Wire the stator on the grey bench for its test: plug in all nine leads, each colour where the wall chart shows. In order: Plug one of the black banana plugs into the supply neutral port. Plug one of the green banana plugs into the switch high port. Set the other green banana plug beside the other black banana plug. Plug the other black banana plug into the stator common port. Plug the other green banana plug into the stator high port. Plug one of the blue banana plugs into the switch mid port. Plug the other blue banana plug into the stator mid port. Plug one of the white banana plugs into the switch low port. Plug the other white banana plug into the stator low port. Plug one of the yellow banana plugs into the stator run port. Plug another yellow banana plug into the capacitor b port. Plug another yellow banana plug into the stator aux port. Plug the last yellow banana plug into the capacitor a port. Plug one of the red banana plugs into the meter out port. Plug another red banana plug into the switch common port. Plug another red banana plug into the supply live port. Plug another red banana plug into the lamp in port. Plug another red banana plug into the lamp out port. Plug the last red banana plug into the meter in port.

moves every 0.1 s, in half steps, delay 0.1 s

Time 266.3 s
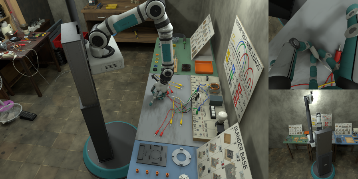C541 R520749514472596508593529476023t500481646i601467638m512514645r489516645l394465635e516589511

R501500493507514523500
R501498493508516526500
R501498496506510518500
R498500499
hold
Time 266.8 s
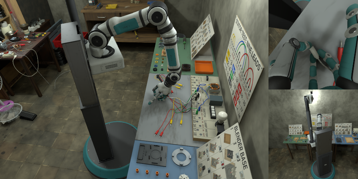C541 R521749513457589517582547468022t500481645i601467638m511515645r488515645l394465635e518595506

hold
R500498497506506515500r500501500
R502498494511510529500t500499500m500499500r501500500
R506500492514510534500t500499500m501500500r500500499
R505500494515508532500
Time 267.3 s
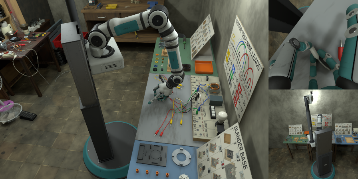C541 R521748513448583523576556467022t500481645i601467638m511515645r488515645l394465635e520600504

R501500496515508527500m500501500r499501500
R500500497512508520500
R498500496509508517500
R498500496508506516500m499502500r499502502
R498502499507504511500r499503502
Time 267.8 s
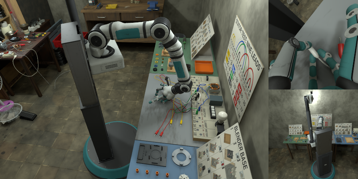C541 R522748512433565536558576470021t500481645i601467638m512514645r489513644l394465635e522614498

Rm498503501
Rm499504501r499505502
hold
Rm498505501r499506502
hold
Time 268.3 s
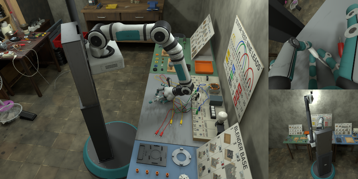C541 R522747512431561539554579471020t500481645i601467638m512513645r488513644l394465635e522617497

Rt500499501i511496491m499505502r499506503l493498494
Rt500502501m498501502r502502502
Rt500503501r502501502
Rt500504500m497499501r503500501
Rt500503498i501500499m498499499r502500499
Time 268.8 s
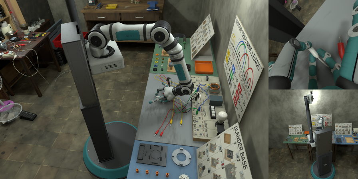C541 R522747512431562539554579471019t500482646i611464630m512513646r488512646l389464631e522617497

Rt500511494i498501502m493493495r507494495l501501501
Rt500518489i496502504m489488491r511489491l504502504
Rt500518489i494502505m488487490r512488491l507502506
Ri494502505l507502506
Ri494502505l507502505
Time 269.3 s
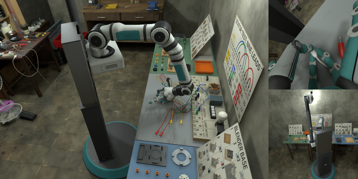C541 R522748512431561539554579471009t500489643i609465632m509509644r490510644l392465634e522617497

Ri494502505l505502504
Rt500511493i494502504m491492493r510490492l504501503
Rt500508495i494502504m493494495r508493494l505502503
Ri493502504l502501501
Ri493502504
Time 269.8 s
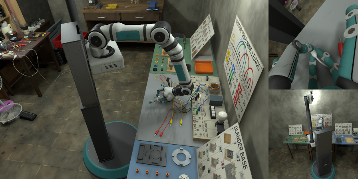C541 R522748512431561539554579471009t500489643i600468639m509508644r490510645l400467640e522617497

R497500500i493502504l503501502
Ri494502503l505501503
Ri495502503
Rt500510494m492493494r509491494l502500501
Rt500512492m491491492r510490492l501500500
